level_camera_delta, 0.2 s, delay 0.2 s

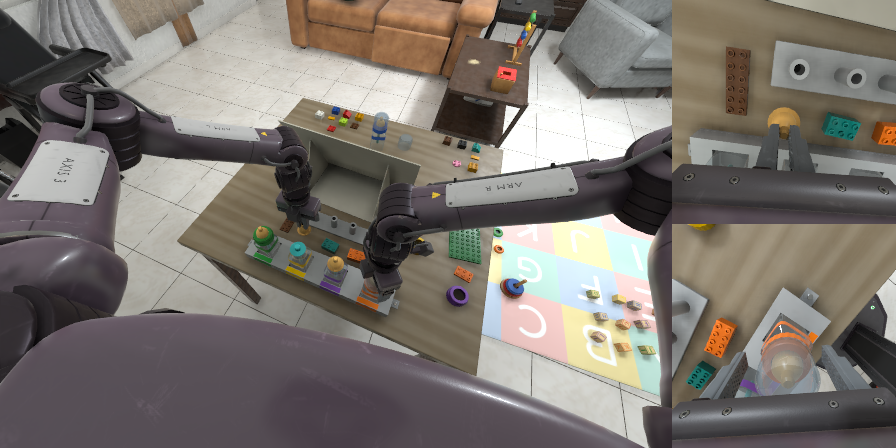R 99 606 217, 0 100 0, 26 0 -97, 86. L -100 639 404, 0 100 0, 94 0 -33, 11. Base. Head 14 57. Camera 715, 0 85 53, 100 0 0

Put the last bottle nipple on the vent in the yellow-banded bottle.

R517412497500464500490 L499411455500500500498 B500500500
